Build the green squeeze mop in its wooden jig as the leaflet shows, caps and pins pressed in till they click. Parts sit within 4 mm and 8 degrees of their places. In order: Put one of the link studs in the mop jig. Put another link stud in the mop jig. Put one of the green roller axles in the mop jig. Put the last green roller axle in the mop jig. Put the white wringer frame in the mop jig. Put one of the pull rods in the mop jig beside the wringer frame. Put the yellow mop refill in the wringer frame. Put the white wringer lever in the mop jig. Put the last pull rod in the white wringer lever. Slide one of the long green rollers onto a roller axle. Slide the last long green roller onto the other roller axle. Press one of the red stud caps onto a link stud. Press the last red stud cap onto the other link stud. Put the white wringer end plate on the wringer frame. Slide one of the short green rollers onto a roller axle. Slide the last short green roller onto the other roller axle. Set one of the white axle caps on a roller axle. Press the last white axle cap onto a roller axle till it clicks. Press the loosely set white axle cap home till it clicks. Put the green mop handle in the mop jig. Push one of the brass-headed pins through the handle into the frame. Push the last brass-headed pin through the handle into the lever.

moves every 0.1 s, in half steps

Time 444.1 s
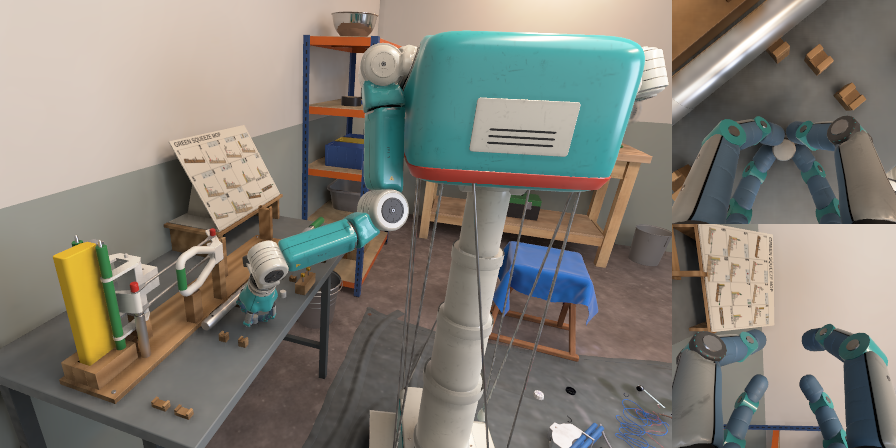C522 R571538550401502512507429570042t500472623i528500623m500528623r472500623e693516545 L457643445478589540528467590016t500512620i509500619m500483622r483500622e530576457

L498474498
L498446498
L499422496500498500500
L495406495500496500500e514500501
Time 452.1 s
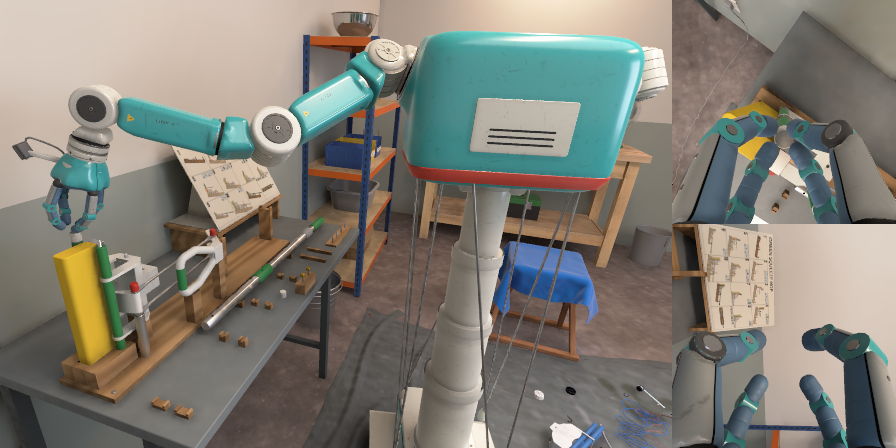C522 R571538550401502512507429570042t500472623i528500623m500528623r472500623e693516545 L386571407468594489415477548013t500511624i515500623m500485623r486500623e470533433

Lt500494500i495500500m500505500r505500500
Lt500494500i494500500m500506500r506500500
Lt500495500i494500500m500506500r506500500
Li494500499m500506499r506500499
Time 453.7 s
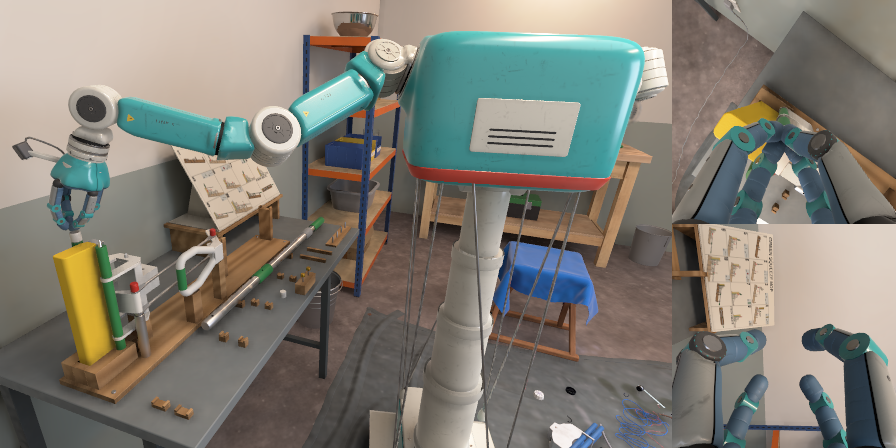C522 R571538550401502512507429570042t500472623i528500623m500528623r472500623e693516545 L386571407468594489415477548000t500505624i508500624m500493623r492500624e470533433

L498510498t500495497
L498512498
L499512496
L499516496r506500497
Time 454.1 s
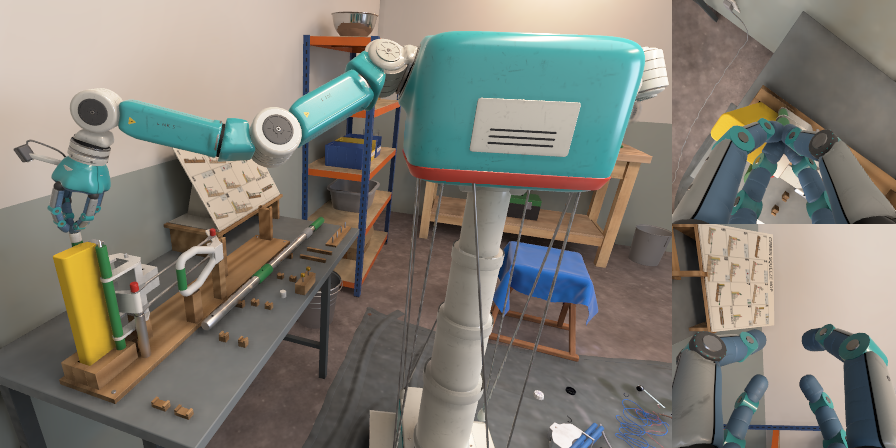C522 R571538550401502512507429570042t500472623i528500623m500528623r472500623e693516545 L386572407467594488416477548000t500505624i508500624m500494623r493500623e470534433

L499520496t500495497
L499524496
L499528494t500496497i494500497r505500498
L499530494
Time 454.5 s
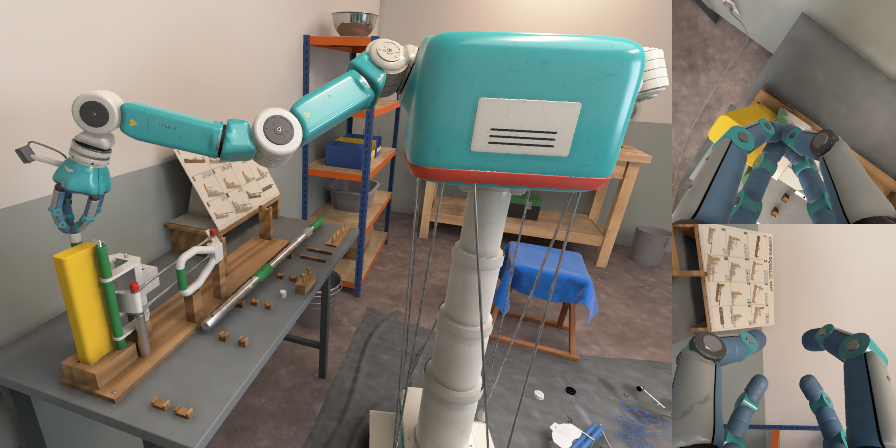C522 R572538550401502512507429570042t500472623i528500623m500528623r472500623e693516545 L386572408467594488416476548000t500505624i508500624m500494623r493500623e470534434

L499534494r504500498
Lm500505498
Lm500504498
Lr503500499
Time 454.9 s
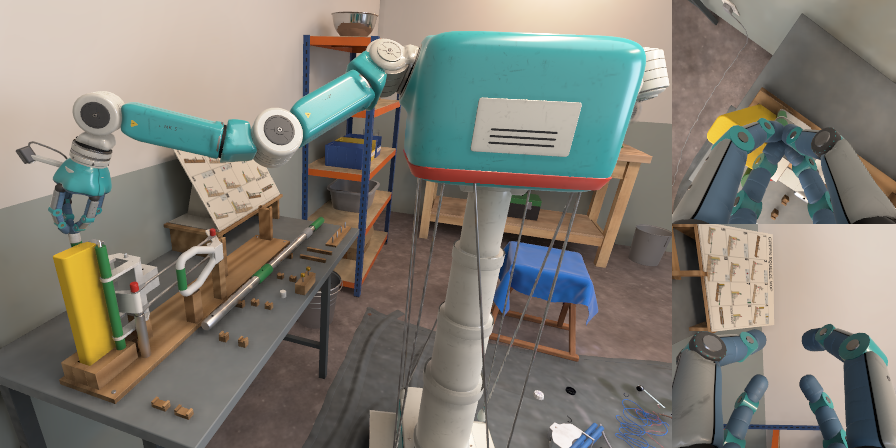C522 R572538550401502512507429570042t500472623i528500623m500528623r472500623e693516545 L386573408466593488416476549000t500506623i509500624m500495622r493500622e470535434

L501532492
Lt500496497
L501536492m500503499
L501540492t500497498r502500500
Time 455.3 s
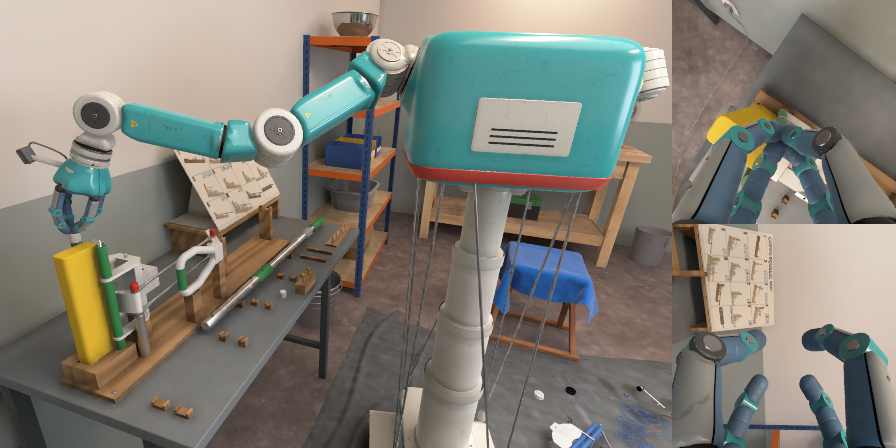C522 R572538550401502512507429570042t500472623i528500623m500528623r472500623e693516545 L386573408466593488416476549000t500506623i509500624m500495621r493500621e471535434

L501540492r502500500
Lt500497498r501500500
Lm500502499
hold
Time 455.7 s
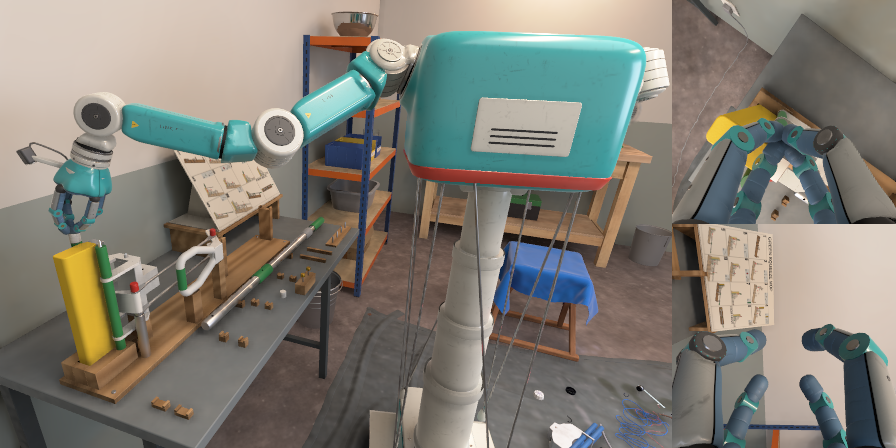C522 R572538550401502512507429570042t500472623i528500623m500528623r472500623e693516545 L386573408466593488416475549000t500506623i509500624m500495621r493500620e471535434

hold
L501542492m500501500r500500501
L501544492
L501546492
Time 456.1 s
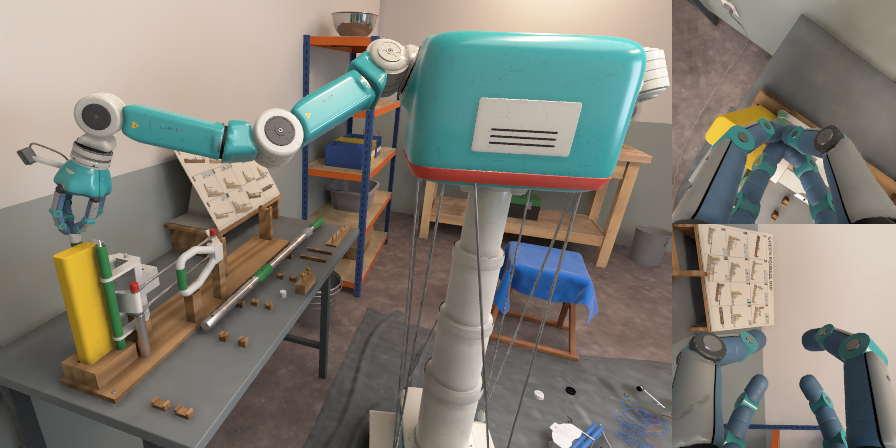C522 R572538550401502512507429570042t500472623i528500623m500528623r472500623e693516545 L386573408466593488416475549000t500506622i508500624m500495620r493500620e471535434

L501550492r499500501
Lt500498498m500500501
hold
hold
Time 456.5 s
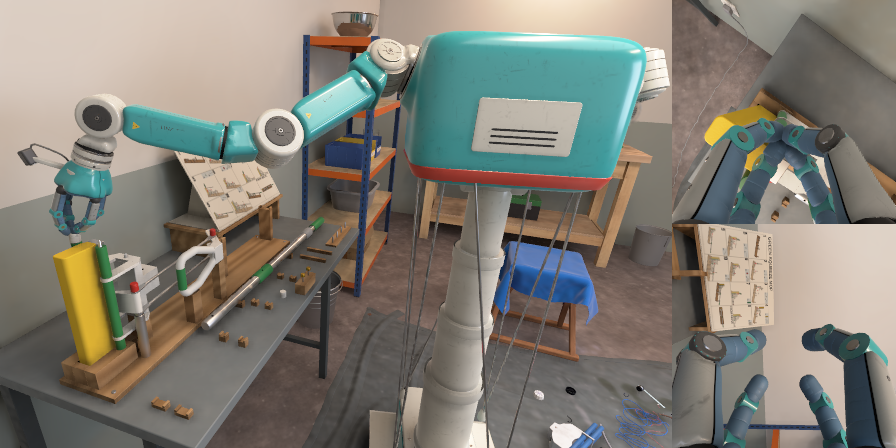C522 R572538550401502512507429570042t500472623i528500623m500528623r472500623e693516545 L386574408466593488416475549000t500506622i508500624m500496619r493500618e471535434

Lm500498502
hold
L501550492
L501554492
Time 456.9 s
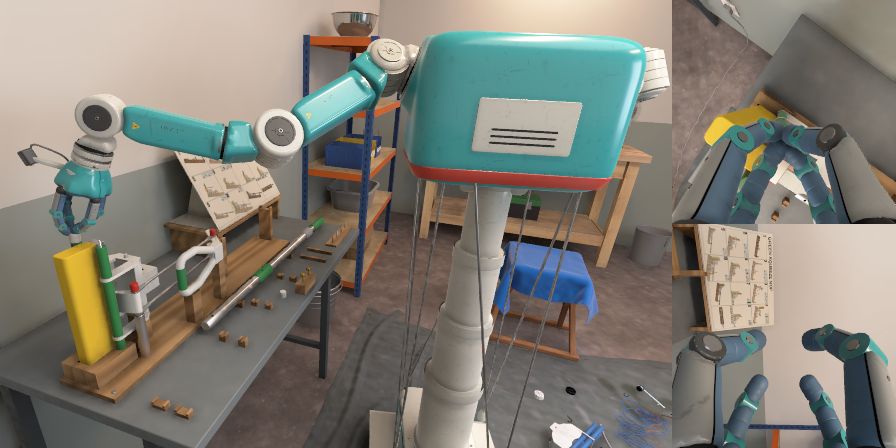C522 R572538550401502512507429570042t500472623i528500623m500528623r472500623e693516545 L385574408465593488416475549000t500507622i508500623m500496619r493500618e471535434

hold
L502556490t500496499m500498502
Lt500497499
Lt500496499
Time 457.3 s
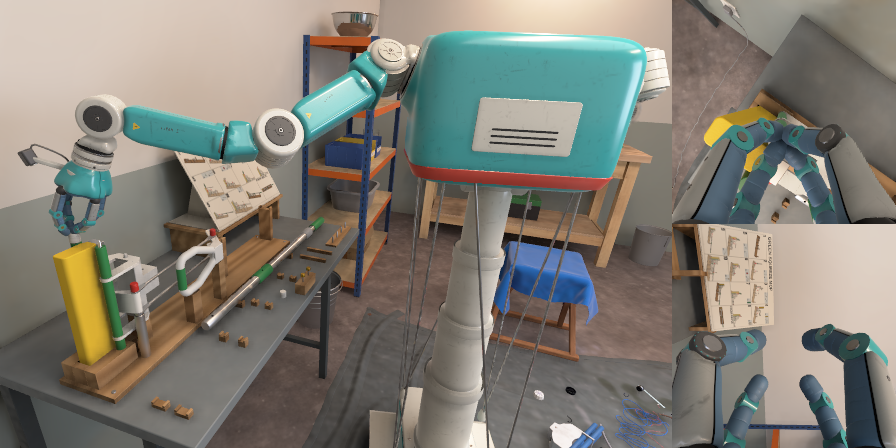C522 R572538550401502512507429570042t500472623i528500623m500528623r472500623e693516545 L385574408465593488416475549000t500506622i509500624m500496618r493500618e470535434

Lt500494498i492500496m500500502r502500502
Lt500492497i490500495m500503501r505500501
Lt500492497i489500495m500504501r506500501
L501558492t500492497r507500501
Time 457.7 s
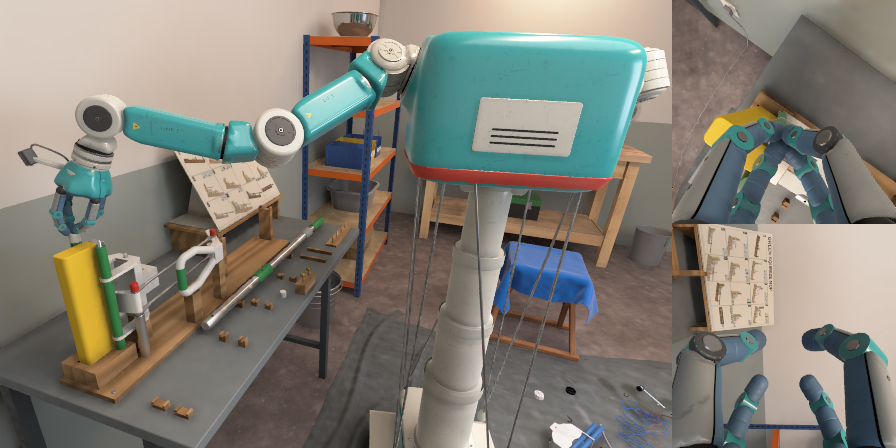C522 R573538550401502512507429570042t500472623i528500623m500528623r472500623e693516545 L385574408465593488417475549000t500506623i509500624m500497619r493500618e470535434

L502560490t500491497
L504562491t500491496m500505499r508500500
L504562491
hold
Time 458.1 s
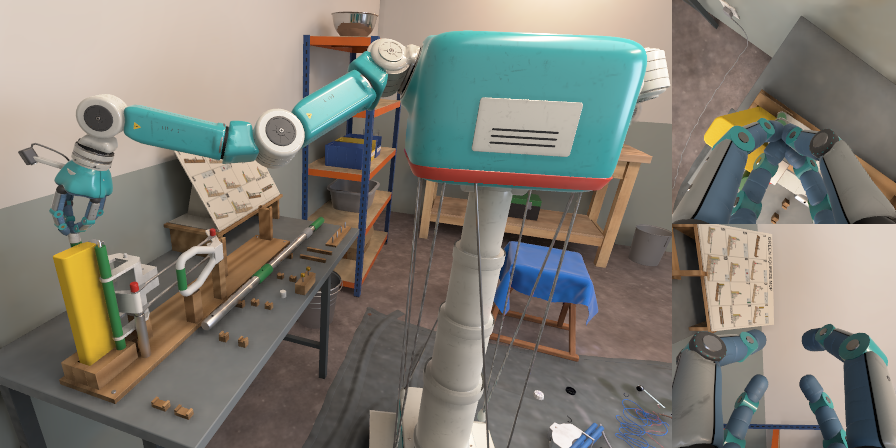C522 R573538550401502512507429570042t500472623i528500623m500528623r472500623e693516545 L385574408465593488417475549000t500505624i509500624m500497620r493500619e471535434

Lt500490496i488500494
Lr509500500
Lm500506499
L502564490t500490495
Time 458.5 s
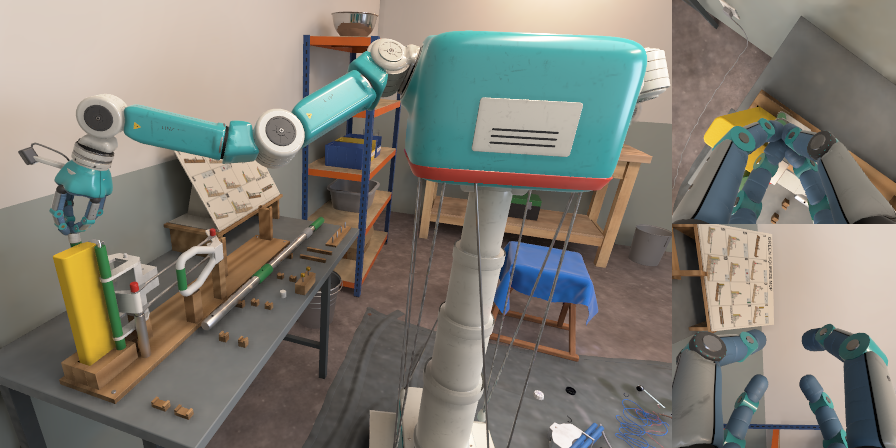C522 R573538550401502512507429570042t500472623i528500623m500528623r472500623e693516545 L385573408464593488417475549000t500505625i509500624m500497620r494500619e471535434

hold
Lr509500499
L504566489
hold
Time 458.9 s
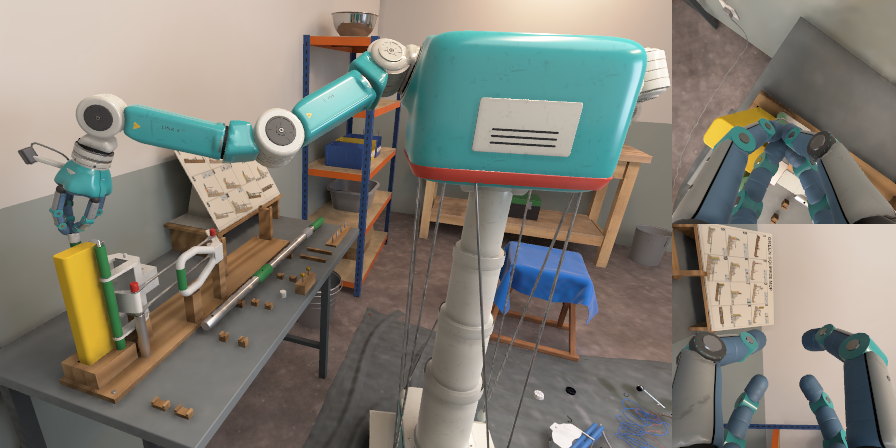C522 R573538550401502512507429570042t500472623i528500623m500528623r472500623e693516545 L385573408464593488417474549000t500505625i509500624m500497621r494500620e470535434

L504558489
L504546491
L502534490
L502522490t500491495
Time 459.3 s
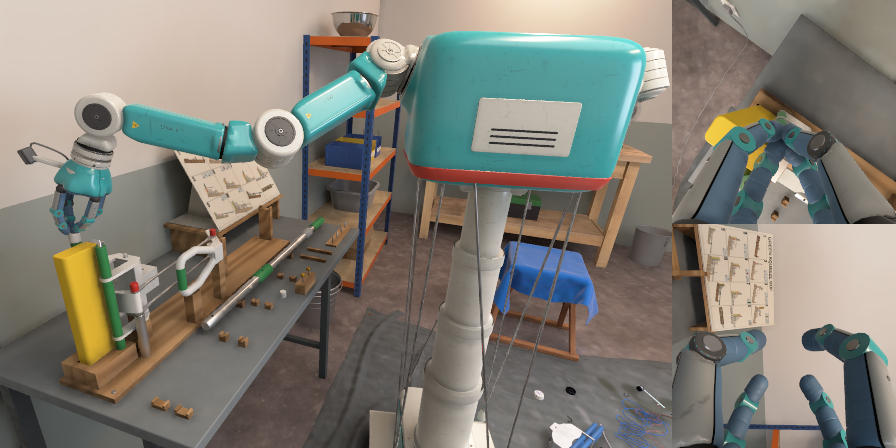C522 R572538550401502512507429570042t500472623i528500623m500528623r472500623e693516545 L386573408466593488416475549000t500505625i508500624m500496621r494500621e471535434

L501512492t500490494i487500493m500508496r510500497
L499500492t500489493i486500492m500510495r512500495
L497496493t500488493i484500491m500512494r513500494
Lt500487492i483500490m500513492r515500492
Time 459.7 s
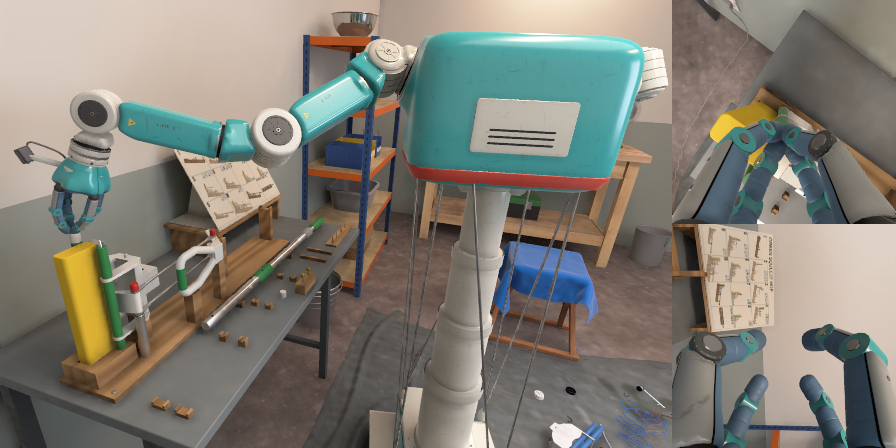C522 R571538550401502512507429570042t500472623i528500623m500528623r472500623e693516545 L386572407468594489415477548000t500505625i508500624m500495623r493500623e470534433

Li482500489m500514491r517500491
Lt500486491i481500488m500516490r518500490
Lt500485491i480500488m500516490r519500489
L498496498t500489493i484500490m500513492r515500491
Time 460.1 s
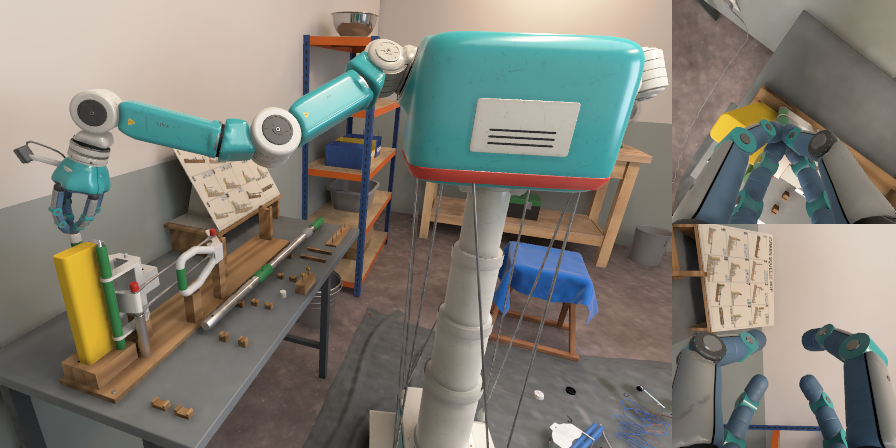C522 R571538550401502512507429570042t500472623i528500623m500528623r472500623e693515545 L386572407468594489415477548000t500505624i507500624m500495622r493500623e470534433

L501488496t500501496i497500495m500500497r502500496
L501482496t500514499i511500499m500486500r488500500
R499496496 L499482496t500516499i515500500m500482501r484500501
L498486498i513500501
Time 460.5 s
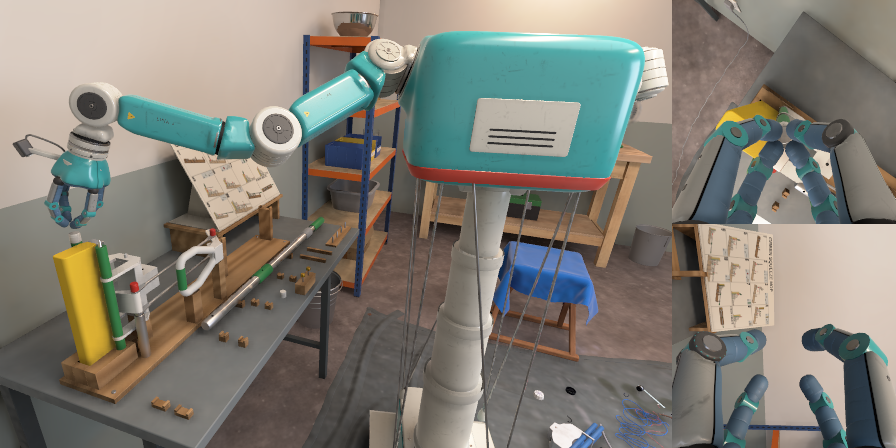C522 R571538550401502512507429570042t500472623i528500623m500528623r472500623e693516545 L386569407468594489415477548015t500515623i514500623m500487622r486500622e471533433

L498494498r491500501
hold
Lm500499500r499500500
Lt500499500i499500500r501500500
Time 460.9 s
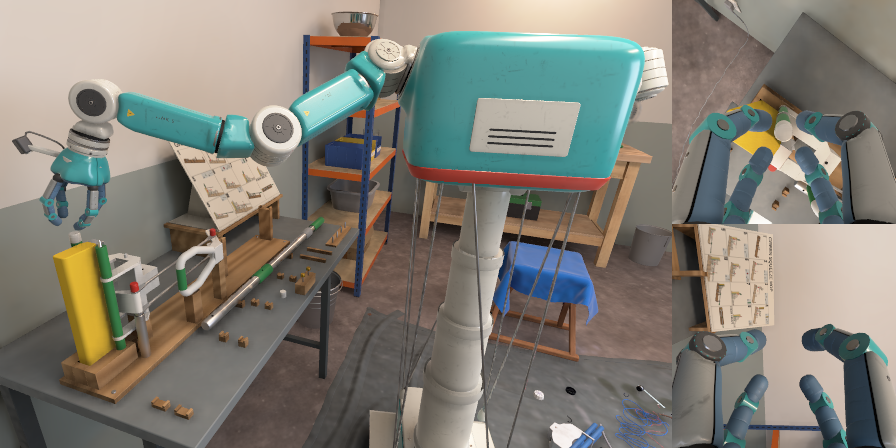C522 R571538550401502512507429570042t500472623i528500623m500528623r472500623e693516545 L386568407468594489415477548031t500522623i522500624m500478623r477500623e471533433

L497502495t500495500i494500500m500505500r506500500
L497506495
L494508497t500495500i494500500m500505500r506500500
L494508497t500495500i494500500m500505500r506500500
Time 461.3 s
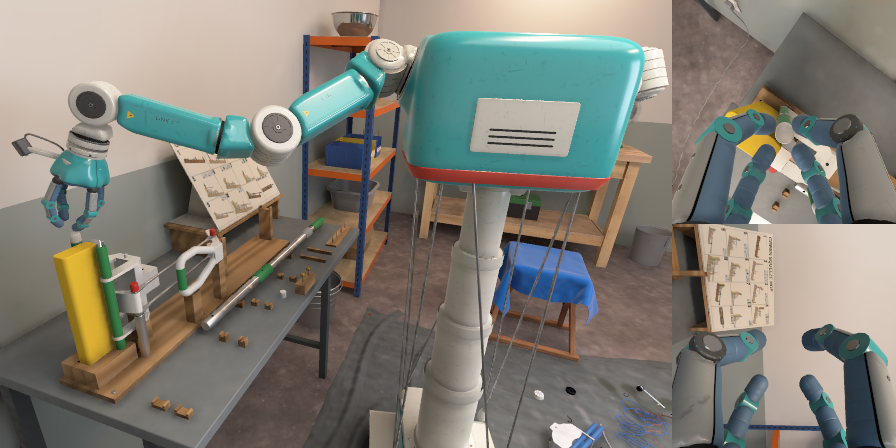C522 R571538550401502512507429570042t500472623i528500623m500528623r472500623e693516545 L386569407468594489415477548022t500517623i517500624m500482623r483500624e470533433

L494508497t500495500i494500500m500505500r506500500
L495508495t500495500i494500500m500505500r506500500
Lt500495500i493500499m500506500r506500499
L496502497t500495500i493500499m500506500r506500499
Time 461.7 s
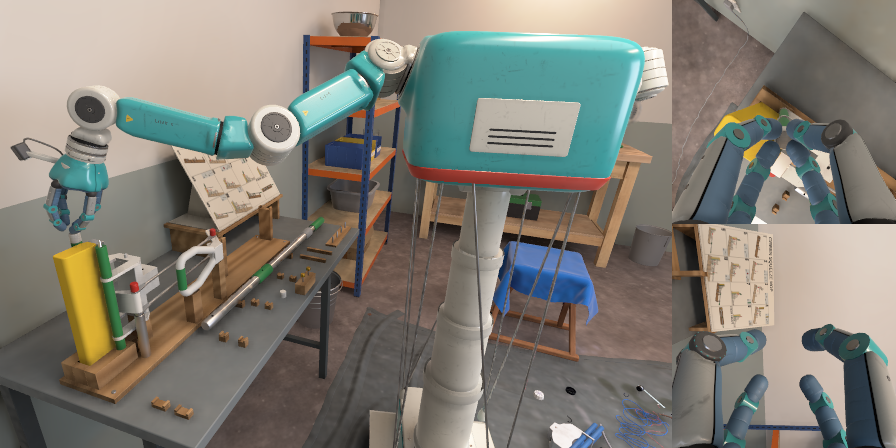C522 R571538550401502512507429570042t500472623i528500623m500528623r472500623e693516545 L385571407468594489415477548011t500511623i511500624m500487624r489500624e470533433

Lt500495500i494500500m500506500r506500500
Lt500495500i494500500m500506500r505500500
Lt500494500m500506500r506500500
Lt500497499i495500498m500505498r504500498
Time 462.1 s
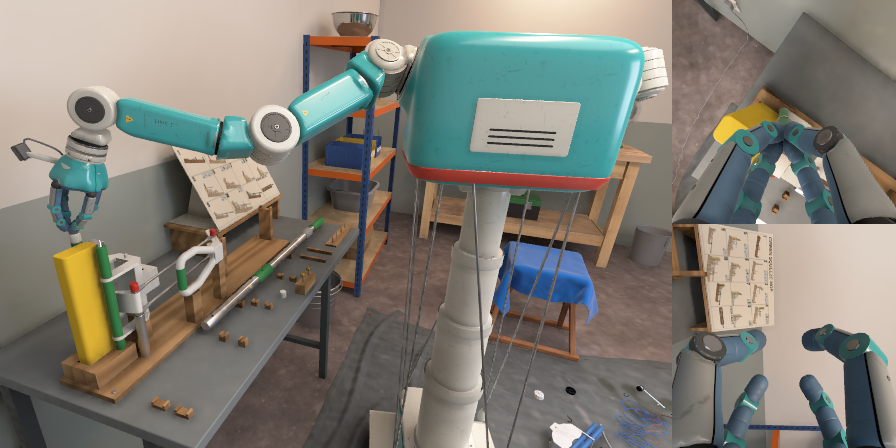C522 R571538550401502512507429570042t500472623i528500623m500528623r472500623e693516545 L385571407468594489415477548004t500508625i507500625m500491625r493500625e470533433

L499502496t500493496i490500495m500509495r509500495
L499508496t500493496i491500495m500509495r509500495
L499510496i491500495m500509496r509500496
L499510496t500493497m500509496
